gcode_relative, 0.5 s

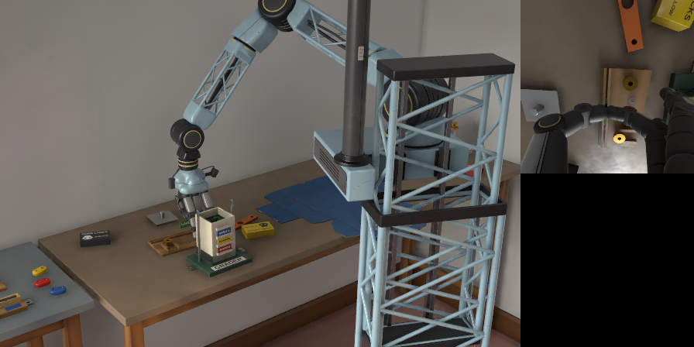R 427 545 52, 1 0 -100, -94 -34 -1, 0, tips 0 -12 158, 30 96 175, 0 7 160, -30 96 175. Base. Camera -1707 788 1078, 90 -20 -38, -21 -98 0

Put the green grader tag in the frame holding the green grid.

G91 G1 X0.4 Y-0.5 Z34.2
M100 (index) 0.0 -1.2 0.4
